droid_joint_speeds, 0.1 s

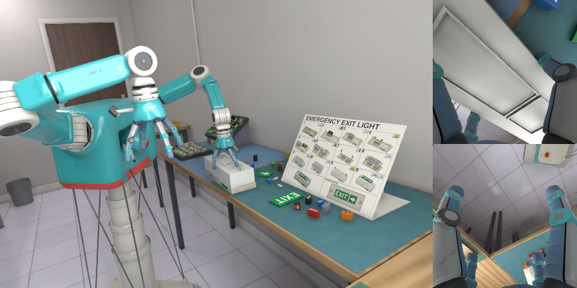R joints 96 95 -69 111 114 -101 -11, 383 -395 311, 0 1 -100, 64 77 1, 126, tips 0 -73 123, 72 0 123, 0 72 123, -72 0 123. L joints 110 44 -117 102 -72 53 102, 454 158 81, 1 0 -100, 82 57 1, 104, tips 0 57 124, 104 0 100, 0 -61 126, -104 0 101. Torso joints 377. Base. Camera 690 -1047 486, -22 95 -25, 97 19 -11

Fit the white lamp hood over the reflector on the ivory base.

[0.00, 0.00, 0.00, 0.00, 0.00, 0.00, 0.00, 0.00, 0.000, 0.000, 0.000, 0.000, 0.000, 0.000, 0.000, 0.000, 0.000, 0.000, 0.000, 0.000, -0.02, -0.02, 0.00, -0.03, -0.01, -0.01, -0.01, 0.29, 0.000, 0.000, 0.000, 0.000, 0.000, 0.000, 0.000, 0.000, 0.000, 0.000, 0.000, 0.000, 0.000, 0.000, 0.000, 0.00]
